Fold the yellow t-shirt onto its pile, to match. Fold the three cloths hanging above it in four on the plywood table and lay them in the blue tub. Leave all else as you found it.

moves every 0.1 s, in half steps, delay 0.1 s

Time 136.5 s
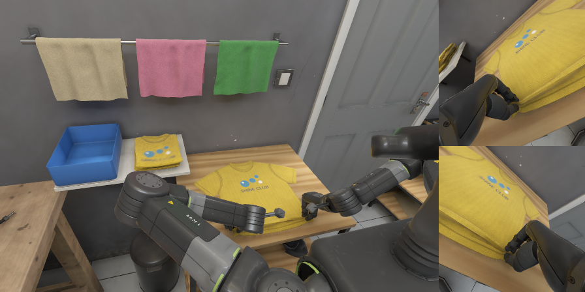C536 R597681392500600502475498597001t515529623i522543623m505546623r488547622l472549610e672600388 L529680374500600501525501403000t515465625i523451625m506451626r488453622l473451610e465600334

Rt503528490i498487493m500492497
Rt503528489
hold
hold
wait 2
R500502500498500500500
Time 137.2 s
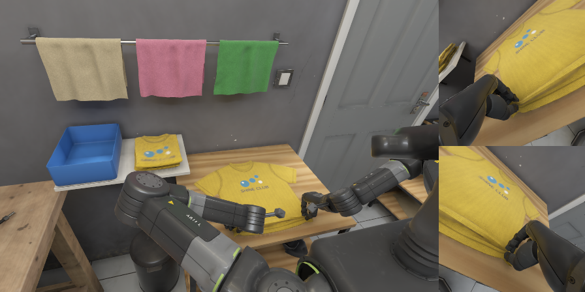C536 R597681392500600502475498597001t516530623i520546624m507546625r488547622l472549610e672600388 L529680374500600501525501403000t514464625i523451625m504451625r488453622l473451610e465600334

hold
R500502500498502500500
R500502500
hold
hold
hold
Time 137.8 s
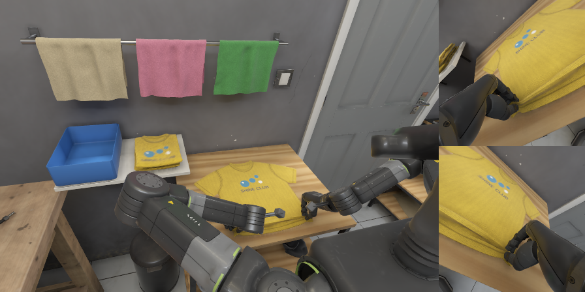C536 R597681392500600501475499597000t516530623i520546624m507546625r488547622l472549610e672600388 L529680374500600501525501403000t514464625i523451625m504451625r488453622l473451610e465600334

hold
hold
R500500500
hold
R500502500
Rt503528489
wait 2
R500492500 L498494498
R500482500 L498484498
R500468500500498500500 L498470500
R500458498 L498458500
R500452498500500500500 L500452498
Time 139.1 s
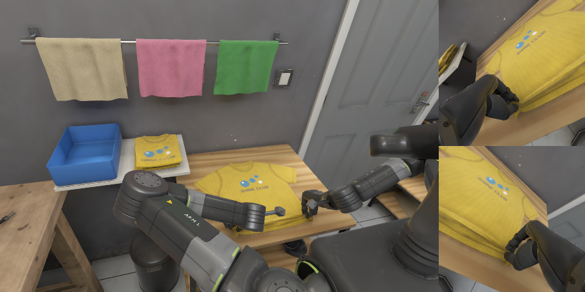C536 R597676392500600500475500597000t516531623i520546624m507546625r488547622l472549610e674597387 L528676374500600501525501403000t514464625i523451625m504451625r488453622l473451610e464597332

R500452498e506464491 L501452496e500464488
R500452498 L500452498498502502500
R500454498 L500454500
R500462498 L500462498
R500472498498500500500 L500474498
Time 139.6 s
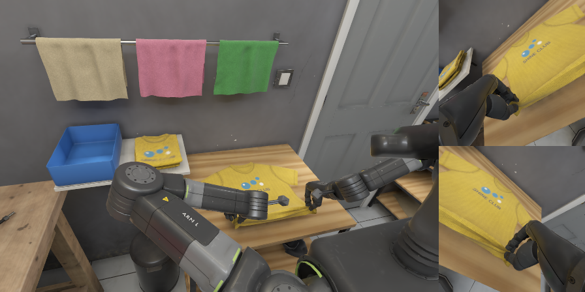C536 R597665392500600500475500597000t516531623i520546624m507546625r488547622l472549610e676590385 L528666374499600500524501403000t514464625i523451625m504451625r488453622l473451610e463589329

R500484498 L500486498
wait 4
L500498498
hold
R500500498
hold
